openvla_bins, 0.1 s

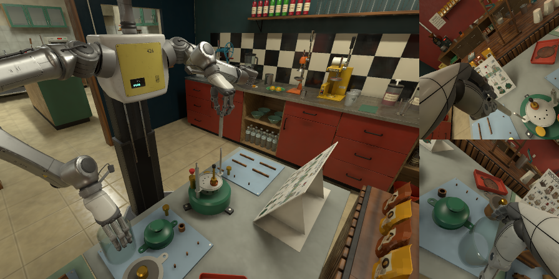R -318 302 672, -3 86 52, 74 36 -56, 104, tips 7 -25 126, 25 126 126, 6 127 127, -11 128 123. L 47 -108 790, 1 87 49, -74 -32 59, 5, tips 17 -38 134, 25 -59 135, 7 -61 135, -11 -47 60. Base. Camera 700, 0 -88 -48

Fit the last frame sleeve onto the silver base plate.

128 128 128 128 128 128 255 128 128 128 128 128 128 128 128 128 128 128 128 128 132 130 128 128 128 0 128 128 128 128 128 128 128 128 128 128 128 128 128 128 128
